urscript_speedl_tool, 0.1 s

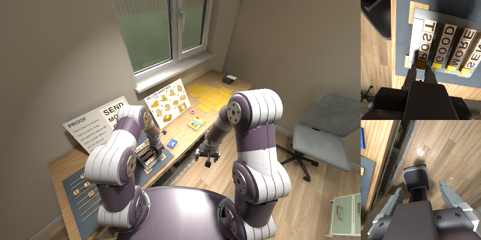R 147 670 298, 0 100 0, 100 0 -8, 94. L -155 779 397, 0 100 -1, -72 1 70, 24. Base. Camera 849, 0 74 67, 100 0 0

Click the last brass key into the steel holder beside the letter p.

speedl(in_tool([0.000, 0.000, 0.000, 0.00, 0.00, 0.00]), a=5) # right
rq_move(0) # right
speedl(in_tool([0.024, 0.005, 0.011, 0.00, 0.00, 0.00]), a=5) # left
rq_move(222) # left
set_base([0.000, 0.000, 0.00])
